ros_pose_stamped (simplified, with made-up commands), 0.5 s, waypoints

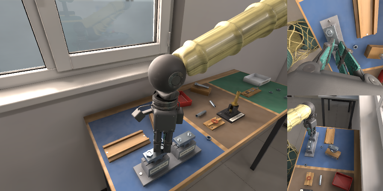R 513 62 102, -1 0 -100, 91 -42 -1, 15. Camera 238 228 465, 80 -31 -51, -36 -93 -1
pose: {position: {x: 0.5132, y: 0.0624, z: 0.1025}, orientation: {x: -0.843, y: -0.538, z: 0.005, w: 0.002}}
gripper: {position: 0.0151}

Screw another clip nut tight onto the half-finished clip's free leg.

pose: {position: {x: 0.5134, y: 0.0617, z: 0.1021}, orientation: {x: -1.000, y: -0.011, z: 0.005, w: -0.001}}
gripper: {position: 0.0093}
